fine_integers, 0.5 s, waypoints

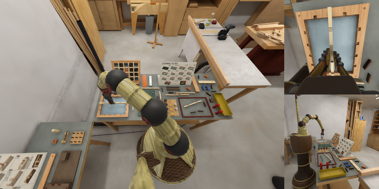R 544 403 941, -12 -1 -99, 97 -21 -11, 11. Base. Camera 44 184 1884, 48 -11 -87, -22 -98 1
54416,40339,94116,-23911,-19310,1562,1124,0,0,0

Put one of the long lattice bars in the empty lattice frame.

54439,40341,93892,-23859,-19282,1491,46,-6,3,3
